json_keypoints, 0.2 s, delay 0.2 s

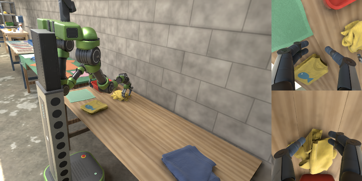R 645 86 63, 0 0 -100, -99 -16 0, 62, tips 0 -40 145, 12 39 146, -12 39 147. L 394 309 149, 17 1 -98, 86 -50 15, 45, tips 0 31 146, 12 -30 147, -12 -30 147. Base. Camera -395 -1241 850, 61 69 -39, 77 -63 7
{"right": {"points": [645.3, 86.4, 182.7, 685.2, 92.7, 62.5, 604.6, 79.7, 62.8], "thumb": [0.0, -40.0, 145.1], "index": [11.5, 39.0, 146.2], "middle": [-11.5, 38.5, 146.6]}, "left": {"points": [373.0, 307.8, 267.0, 421.4, 292.7, 153.5, 366.1, 324.6, 144.0], "thumb": [0.0, 31.4, 145.6], "index": [11.5, -30.1, 146.9], "middle": [-11.5, -30.4, 146.7]}, "base": [0.0, 0.0, 0.000]}

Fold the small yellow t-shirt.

{"right": {"points": [643.8, 85.6, 142.1, 683.9, 92.0, 22.0, 602.9, 79.1, 22.3], "thumb": [0.0, -40.2, 145.1], "index": [11.5, 39.3, 146.2], "middle": [-11.5, 38.9, 146.6]}, "left": {"points": [373.1, 307.8, 266.6, 421.4, 292.7, 153.1, 366.2, 324.6, 143.7], "thumb": [0.0, 31.5, 145.4], "index": [11.5, -30.6, 147.1], "middle": [-11.5, -31.3, 146.5]}}
